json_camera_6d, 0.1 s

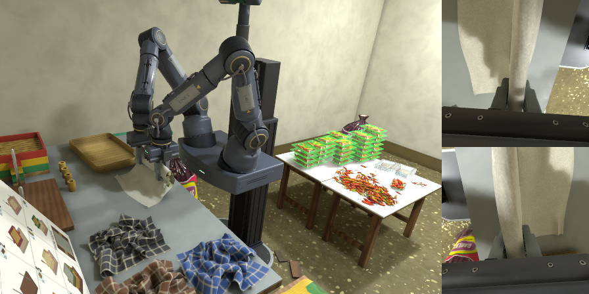R -303 51 1213, -7 92 39, -79 19 -59, 22. L -211 103 1107, -7 92 39, 79 -19 59, 19. Base. Camera 1390, 7 -92 -39
{"right": {"position": [-0.303, 0.051, 1.213], "rotation": [0.615, 0.347, -0.708, -0.785, 0.190, -0.589], "gripper": 0.022}, "left": {"position": [-0.211, 0.103, 1.107], "rotation": [-0.613, -0.347, 0.709, 0.786, -0.187, 0.589], "gripper": 0.019}, "base": [0.000, 0.000, 0.000]}

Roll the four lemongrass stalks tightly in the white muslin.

{"right": {"position": [-0.310, 0.030, 1.197], "rotation": [0.616, 0.348, -0.707, -0.785, 0.191, -0.590], "gripper": 0.016}, "left": {"position": [-0.218, 0.082, 1.090], "rotation": [-0.615, -0.348, 0.708, 0.785, -0.188, 0.590], "gripper": 0.015}, "base": [0.000, 0.000, 0.000]}
